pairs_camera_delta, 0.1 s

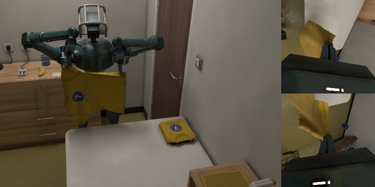R -465 -180 1796, -19 98 -5, 39 2 -92, 3. L -134 -137 1920, 11 99 4, 23 2 -97, 3. Base. Camera 2077, 3 -86 -51

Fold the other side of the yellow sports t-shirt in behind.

R: position x=+4 y=+19 z=-10 rotation rx=-0.1 ry=-0.1 rz=-0.1 grip=-3 | L: position x=+4 y=+19 z=-8 rotation rx=-0.1 ry=+0.0 rz=-0.1 grip=-3
